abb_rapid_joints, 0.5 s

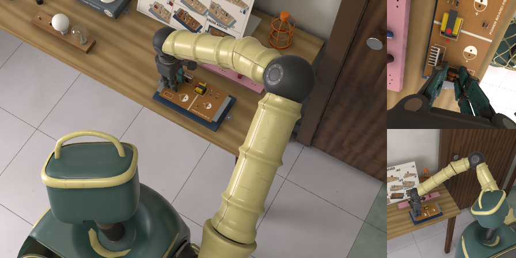R joints 122 -1 58 101 -58 -57 -7, 601 227 855, -1 0 -100, -100 0 1, 25. Torso joints 527. Camera -65 -340 2360, 33 25 -91, 52 -85 -5
MoveAbsJ [121.8,-1.3,58.3,100.5,-58.3,-57.2,-7.0], vmax, fine, tool0;
g_MoveTo 25.5;
Set_torso [527.2];

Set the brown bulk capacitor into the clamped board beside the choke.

MoveAbsJ [123.6,-0.3,60.1,100.0,-56.4,-59.7,-7.8], vmax, fine, tool0;
g_MoveTo 47.5;
Set_torso [525.7];
